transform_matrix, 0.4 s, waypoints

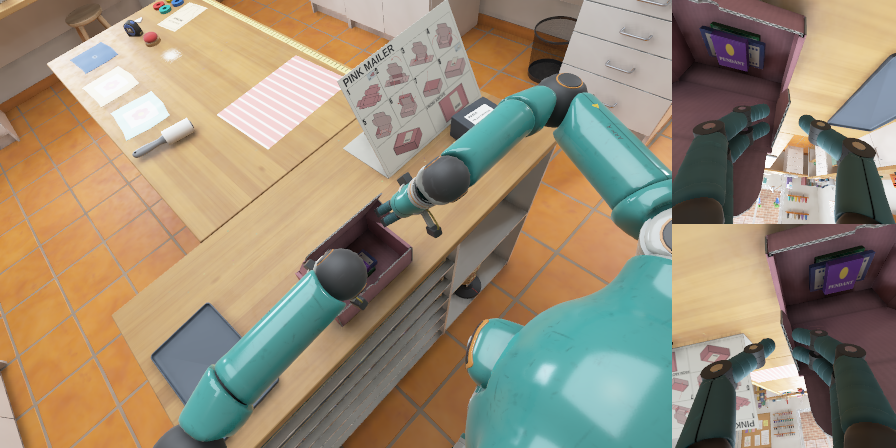R 478 -101 1015, 53 0 -85, 14 99 9, 18, tips 0 -18 146, 12 17 147, -12 17 146. L 479 125 1015, 53 1 -85, -16 98 -8, 32, tips 0 25 145, 12 -24 146, -12 -24 147. Base. Camera 126 224 1697, 51 -26 -82, -66 -73 -18
right matrix: -0.835 0.143 0.531 0.478 0.167 0.986 -0.003 -0.101 -0.524 0.086 -0.847 1.015; gripper: 0.018; thumb: 0.000 -0.018 0.146; index: 0.012 0.017 0.147; middle: -0.012 0.017 0.146
left matrix: -0.835 -0.157 0.528 0.479 -0.177 0.984 0.013 0.125 -0.522 -0.083 -0.849 1.015; gripper: 0.032; thumb: 0.000 0.025 0.145; index: 0.012 -0.024 0.146; middle: -0.012 -0.024 0.147
base: 0.000 0.000 0.000

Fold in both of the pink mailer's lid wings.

right matrix: -0.832 0.143 0.536 0.480 0.168 0.986 -0.003 -0.169 -0.529 0.087 -0.844 1.013; gripper: 0.019; index: 0.012 0.016 0.147; middle: -0.012 0.016 0.146
left matrix: -0.831 -0.157 0.534 0.476 -0.178 0.984 0.013 0.191 -0.527 -0.084 -0.845 1.020; thumb: 0.000 0.026 0.145; index: 0.012 -0.023 0.146; middle: -0.012 -0.024 0.146
